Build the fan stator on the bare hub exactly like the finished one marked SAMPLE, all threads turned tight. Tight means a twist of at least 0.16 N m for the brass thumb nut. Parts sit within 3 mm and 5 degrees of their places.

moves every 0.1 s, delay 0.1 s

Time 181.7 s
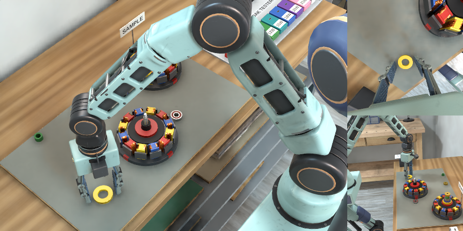C550 R455765413500600500595500533060e517632412

R500500500501500500460
R500500500500500500460
R500500500500500500460
R500500500500500500490
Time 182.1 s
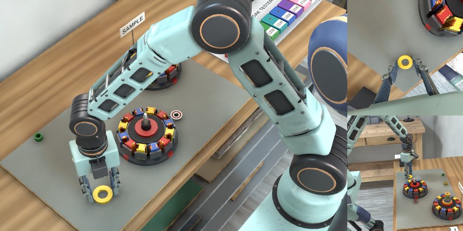C550 R455765413500600500595500533047e517632411

R500500500500500500490
R500500500500500500490
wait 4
R501495502
R503488505
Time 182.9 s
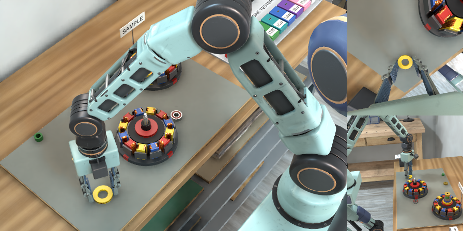C550 R455765413500600500595500533046e517632411

R508477512
R512469519
R516465525
R519465530
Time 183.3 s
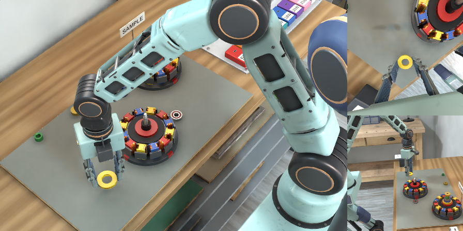C550 R459754419500600500595500533046e524628412

R520466533
R521467533
R520468533
R520472532
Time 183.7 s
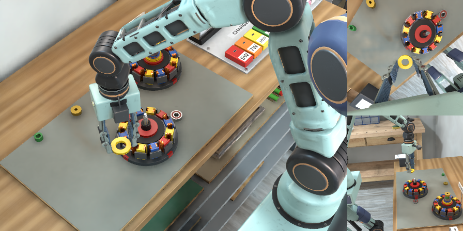C550 R468739433500600500595500533046e537621412

R520482533500500499500
R520492532
R518498531
R516500526
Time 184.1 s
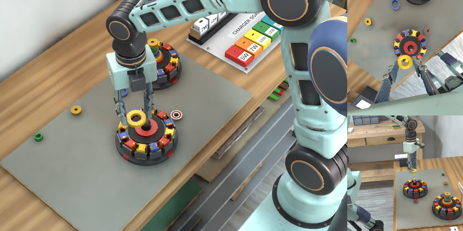C550 R477733447500600499595500533046e544619412

R511503518
R507506510
R503513504
R501520501
